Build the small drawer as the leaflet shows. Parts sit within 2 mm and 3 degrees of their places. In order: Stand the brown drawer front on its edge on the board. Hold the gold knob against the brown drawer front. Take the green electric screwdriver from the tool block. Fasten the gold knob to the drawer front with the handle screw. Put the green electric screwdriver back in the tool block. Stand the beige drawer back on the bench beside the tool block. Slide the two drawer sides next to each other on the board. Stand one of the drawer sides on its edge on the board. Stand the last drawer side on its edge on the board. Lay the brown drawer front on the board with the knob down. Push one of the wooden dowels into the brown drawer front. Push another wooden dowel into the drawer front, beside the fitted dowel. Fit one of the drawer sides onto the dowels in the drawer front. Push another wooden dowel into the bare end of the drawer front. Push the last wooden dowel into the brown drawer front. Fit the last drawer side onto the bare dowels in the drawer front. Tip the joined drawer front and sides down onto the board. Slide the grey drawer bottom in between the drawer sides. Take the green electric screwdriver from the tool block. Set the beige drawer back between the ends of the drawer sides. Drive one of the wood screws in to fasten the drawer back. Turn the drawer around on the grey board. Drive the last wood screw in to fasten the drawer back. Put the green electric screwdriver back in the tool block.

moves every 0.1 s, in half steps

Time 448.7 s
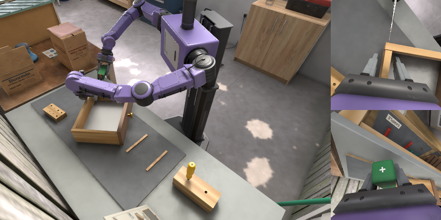C547 R402706519480580444598521495046e462630611 L400701458502591542600500494045e480647413

L500498500500500500461
hold
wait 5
R500496498
R499496494
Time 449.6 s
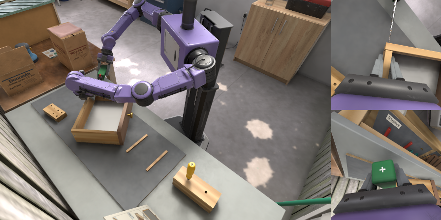C547 R402706519480580444598521495046e462630611 L400701458502591542600501494019e480647413

R498496491
R499498487
R499498485
R500498482
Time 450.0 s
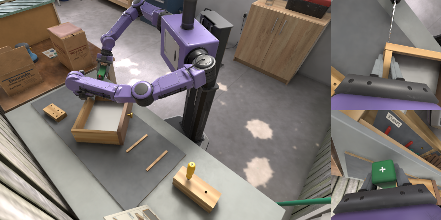C547 R402706517480580444598521495046e460630609 L400701458502591542600501494019e480647413

R499498484
R501498488
hold
hold
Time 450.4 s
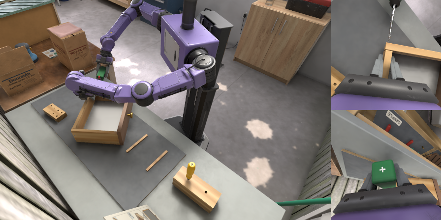C547 R402706515480580444598521495046e458630608 L400701458502591542600501494019e480647413

hold
R500496498
R499496494
R500496490
R501498488
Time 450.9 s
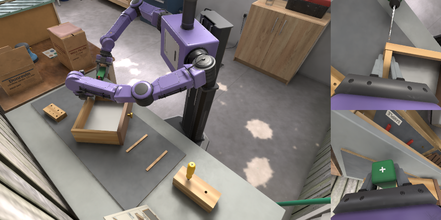C547 R402706513480580444598521496046e458630607 L400701458502591542600501494019e480647413

R501498488
R501498488
L502500500500500498500
hold
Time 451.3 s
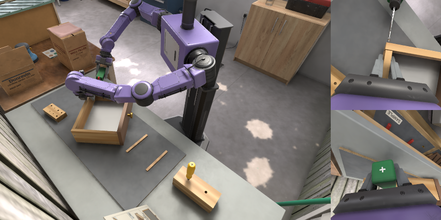C547 R402706512480580444598521495046e457630607 L400701458501591542600501495019e480648412

hold
hold
R500496490
R501496486
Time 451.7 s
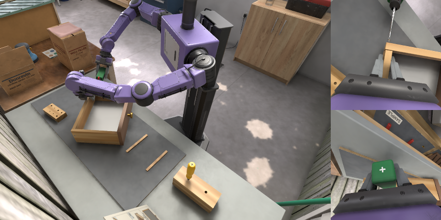C547 R402706512480580444598521495046e457630607 L400701458501591542600501495019e480647412

R501496484
R501496484
R501496484
R501496484
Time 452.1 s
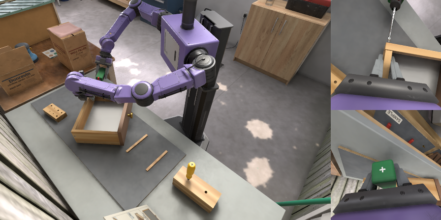C547 R401706511480580444598521495046e456629606 L400701457501591542600501496019e480647412

R501496484
R501496484
R502496482
hold
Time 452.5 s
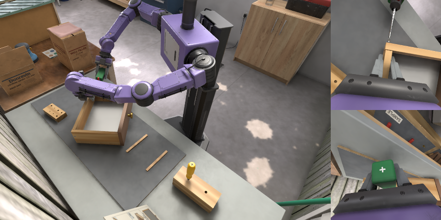C547 R401706511479580444598521495046e456629606 L400701456501591542600501496019e480647412

R502498482
hold
R502496482
R502496482
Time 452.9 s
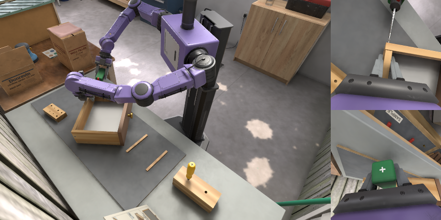C547 R401706510479580444598521495046e455629605 L400701456501591542600501496019e480647412

R502496482
hold
R502496482
R502496482
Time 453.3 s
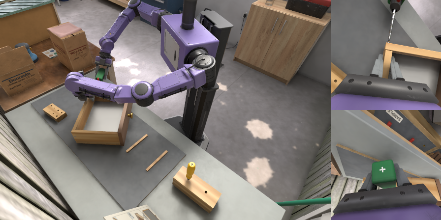C547 R401706510479580444598522495046e455629605 L400701456501591542600501496019e480647412

R502496482
R502496482
R502496480
hold
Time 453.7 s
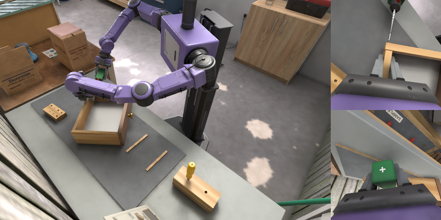C547 R401706509479580444598522495046e455629605 L400701456501591542600501496019e480647412

hold
hold
R502498482
hold
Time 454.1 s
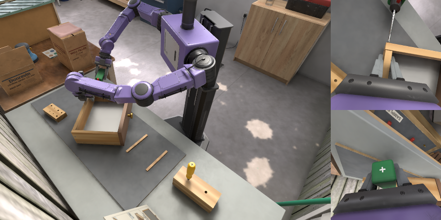C547 R401706509479580444597522495046e454629604 L400701456501591542600501496019e480647412

R502496482
R502496482
hold
R504496482
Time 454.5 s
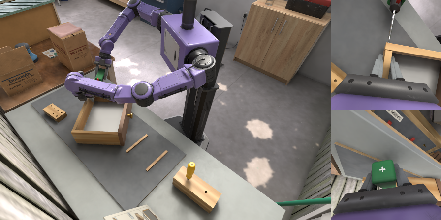C547 R401706509479580444597522495046e454629604 L400701456501591542600501496019e480647412

R504496482
R502496480
hold
hold
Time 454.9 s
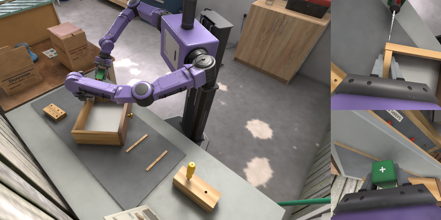C547 R401706508479580444597522495046e454629604 L400701456501591542600501496019e480647412

hold
R504498482
R504498482
R504498480
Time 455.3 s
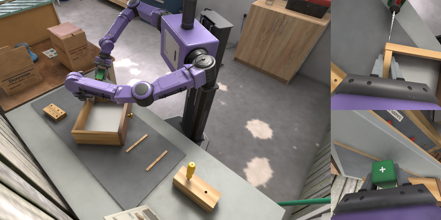C547 R401706508479580444597522495046e454629604 L400701456501591542600501496019e480647412

hold
R502496480
hold
hold
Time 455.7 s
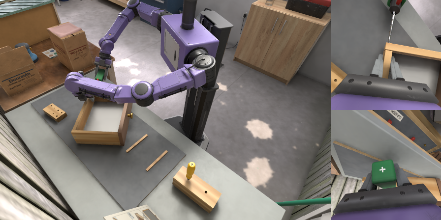C547 R401706508479580444597522495046e453629604 L400701456501591542600501496019e480647412

hold
hold
hold
R504496480
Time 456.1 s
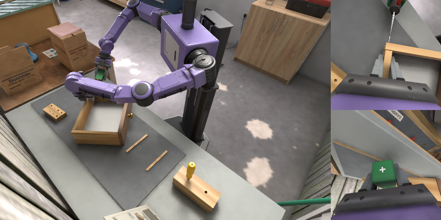C547 R401706507479580444597522495046e453629604 L400701456501591542600501496019e480647412

hold
hold
hold
R502498480
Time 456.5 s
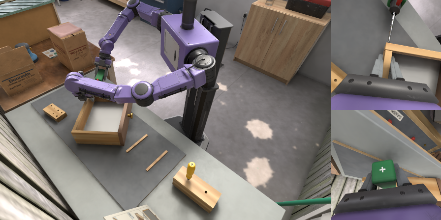C547 R401706507479580444597522495046e453629603 L400701456501591542600501496019e480647412

hold
hold
hold
hold
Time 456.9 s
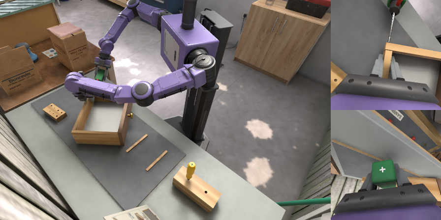C547 R401706507479580444597522495046e453629603 L400701456501591542600500496019e480647412

R504496482
R504496480
hold
hold
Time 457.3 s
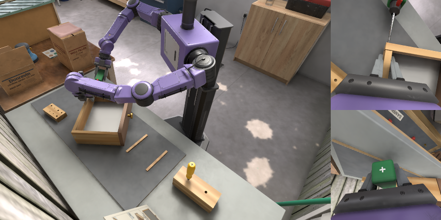C547 R401706507479580444597522495046e453629603 L400701456501591542600500496019e480647412

hold
hold
hold
hold
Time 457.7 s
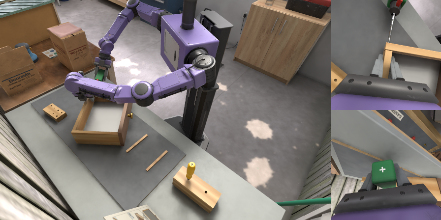C547 R401706507479580444597522495046e453629603 L400701456501591542600500496019e480647412

R502498480
hold
hold
R504496482
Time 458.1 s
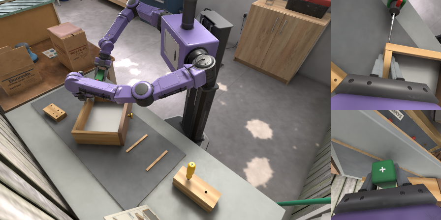C547 R401706506479580444597522495046e453629603 L400701456501591542600500496019e480647412

hold
R504496482
hold
hold
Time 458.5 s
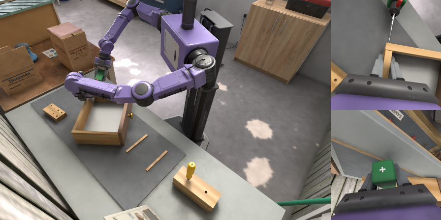C547 R401706506479580444597522495046e452629603 L400701456501591542600500496019e480647412

hold
R504498482
R504498480
hold
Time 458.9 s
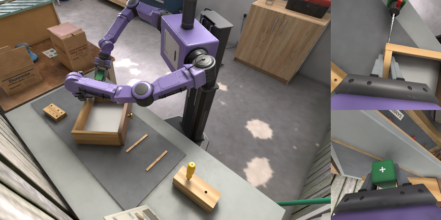C547 R401706506478580444597523495046e452629603 L400701456501591542600500496019e480647412

hold
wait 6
R504496480
hold
hold
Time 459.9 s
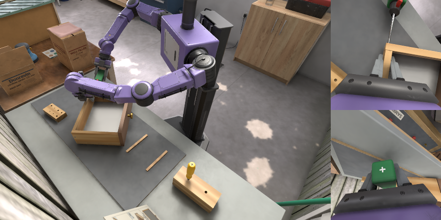C547 R401706506478580444597523495046e452629603 L400701455501591542600500496019e480647412

hold
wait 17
R503498484
R504498491
R504498501
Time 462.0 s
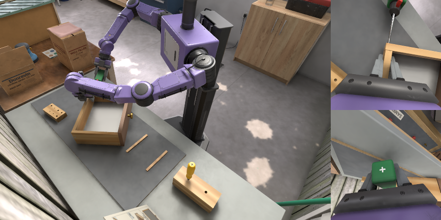C547 R401706506479580444597523495046e452629603 L400701455501591542600500496019e480647412

R505496515 L506500520502504498510
R505494532
R501492543500500500500 L503500505500500500516
R493478543507498506500
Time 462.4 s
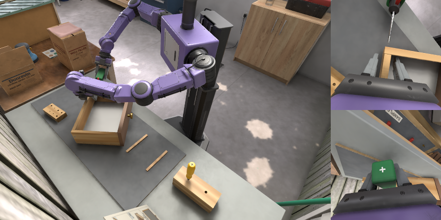C547 R401706511480580444598521495046e456629606 L400701458502591542600500495045e480647413

R485464534516498510500
R473444519525496516500
R464430505531494519500
R459420493535492520500 L500494498
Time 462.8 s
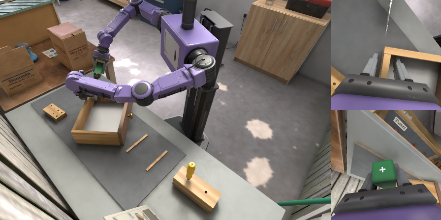C547 R397698515474585455596530501046e457626607 L400701458502591542600500495045e480647413

R458418487537490520500 L501488494
R461420481539490520500 L501472486
R464422478539490520500 L500456480
R465422474539490520500 L500440473
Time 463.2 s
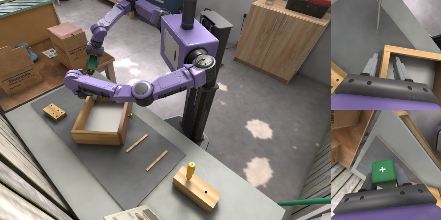C547 R391685513467590471591538514046e450618598 L400698456502591542600500495045e480645411

R465422472537488518500 L500432469e502476482
R466424468537488518500 L504434464502496500500e508480471
R469426465537486518500 L508440463503488503500
R472430459537486518500 L513452460505476505500
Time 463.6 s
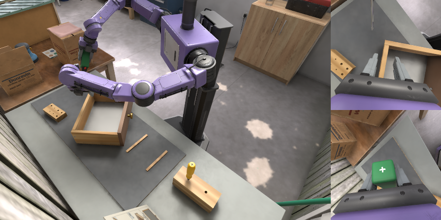C547 R383670507457590493584543533046e444607585 L401685450500590543600501498045e482642405

R473434453537484516500 L517460459507468508500
R474438448536484514500 L521468458508462510500
R475440446536484514500 L524472456510460510500
R477442446536484514500 L524474456512458511500
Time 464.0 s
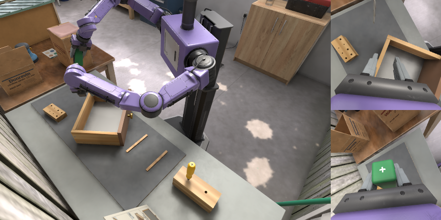C547 R378659498449585509576540551046e441597568 L404678442485588545598506521045e491645392

R477442444538484514500 L522474456512458511500
R480446441536482514500 L522474456510458512500
R481452437536482512500 L524474456510458512500
R482456431536482512500 L524474456510458510500
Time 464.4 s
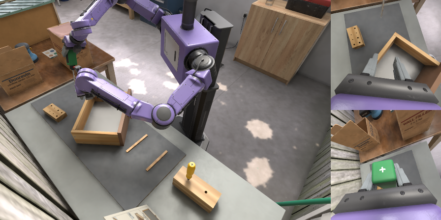C547 R374650488440577523566531568046e442591549 L408674434466583544588511547045e503651382

R482460429539482510500 L524474454510458510500
R485464427539482510500 L522476454510458510500e564500460
R485466425537482508500 L522474454510458510500e566488459
R487472428535482507500 L524474454510458510500e566480461
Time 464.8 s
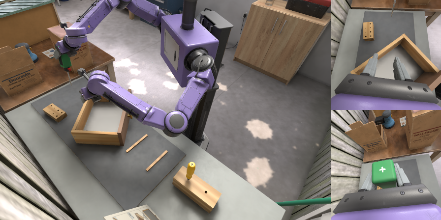C547 R370643474433566534557516581046e446591529 L412669425449577538571513569045e515651374

R490476432534484505500 L525474452510458510500e565476463
R493484445528486504500 L525474452510458510500e564476467
R496488460520490502500 L525474452510458510500e564474471
R498492479 L525472452510458512500e558474478
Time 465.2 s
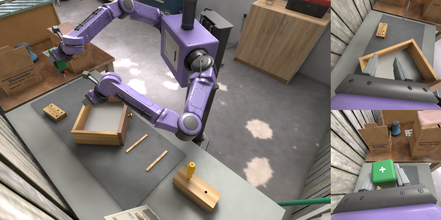C547 R369640464429559539550503587046e450597514 L416665417437572528552512585045e526647368

L525474452510458512500
R500498502 L526474452510458510500e555474483
L526474452512458511500e548474488
L527474451510458510500
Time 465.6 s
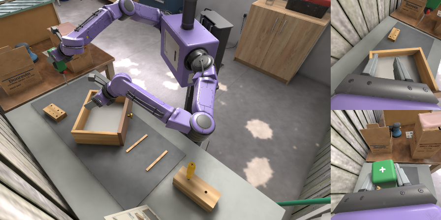C547 R368640462428557539548501588046e451598513 L421660407425565512523509597045e537642365

L527474449510458510500
L527474451510458510500
L526476454510462510500
L520482465506470509500
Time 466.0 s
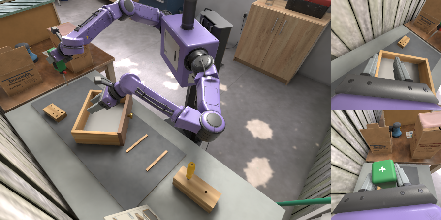C547 R368640462428557539548501588046e451598513 L425656399420560498500503600045e544639364

R502498500502500500500 L514488474505478507500e515482499
L507494487
hold
hold
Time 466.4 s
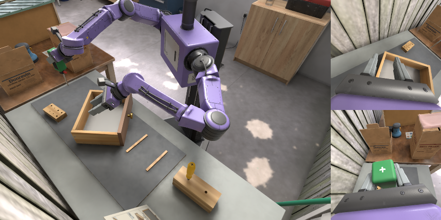C547 R368640462428557540548500588046e451598512 L428653394418557489487500599045e547637363

hold
hold
hold
R502498502
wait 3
L502498500
B500500504
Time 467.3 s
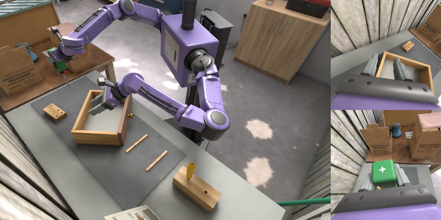C547 R368640463428557540548500588046e451598512 L428654395418557489487500599045e547637363

B500500511
B500500519
B500500527
R503498497 L502500499 B500500535
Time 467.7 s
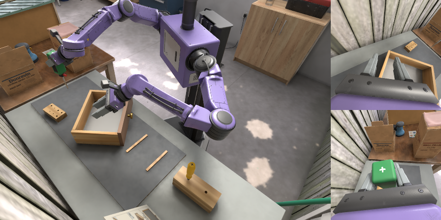C547 R370640456427557537545500589046e450598508 L432653390419557486483500599045e553637364

R503498497 L502500499 B500500542
B500500548
R503496499 B500500554
R503496499 L503498499 B500500560
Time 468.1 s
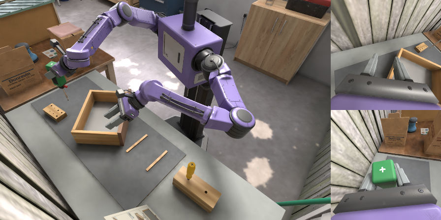C547 R378640431422557526531500595046e450598495 L449654375422557474469500595045e572637367

L504498500500498500500 B500500566
B500500571
B500500575
R503496499 B500500578
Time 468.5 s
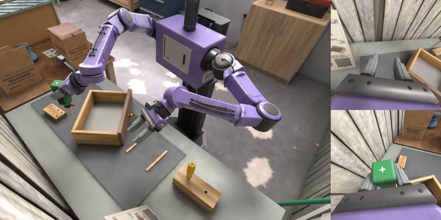C547 R396640398418557509511500599046e453598476 L478653358429557458449500586045e599637376

B500500581
B500500583
B500500585
B500500585
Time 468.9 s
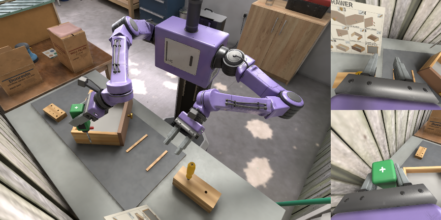C547 R425640366419557489486500599046e462599455 L514653347442557442430500571045e627637394

R503498503 B500500585
B500500585
B500500583
B500500581
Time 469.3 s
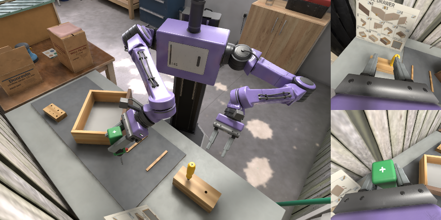C547 R458640344423557471465500594046e475598437 L548653345456557431416500554045e651637418

B500500577
B500500574
B500500569
B500500565
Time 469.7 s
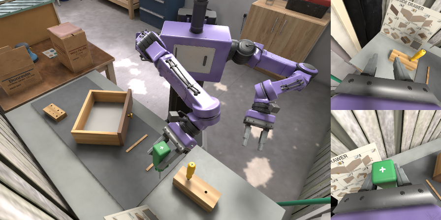C547 R500640328433557453443500582046e491598423 L586653351474557422405500531045e666637444

B500500559
B500500553
R496498501 L498500500 B500500546
B500500539
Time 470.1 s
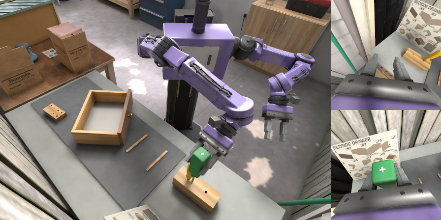C547 R528640323441557443430500572046e504598416 L610653360487557419401500516045e674637465

B500500532
L498498500 B500500524
R498498502 L498498500 B500500517
R496498502 L496498498500502500500 B500500509
